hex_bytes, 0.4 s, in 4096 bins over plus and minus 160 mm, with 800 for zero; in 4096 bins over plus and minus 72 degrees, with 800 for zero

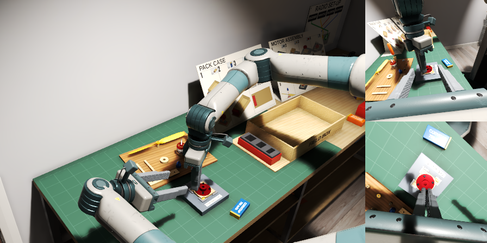R 78 788 809, 0 100 0, -33 0 -94, 6. L 7 698 723, 71 37 60, 65 0 -76, 70. Base. Camera 835, 3 56 83, 100 -5 0

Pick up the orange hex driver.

8058027EC800800800D6980080080080080080074D800800800
